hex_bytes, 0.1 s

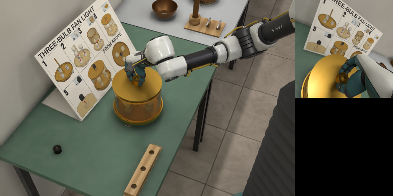R -49 947 930, -1 100 -1, -64 0 76, 24, tips 15 24 124, 24 61 125, 6 63 125, -10 42 56, -22 42 50. Base. Camera 1115, -1 75 66, 100 1 0

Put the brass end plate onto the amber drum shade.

8017FF825800800800E8A800800800800800800800800800800800800800800800800800800
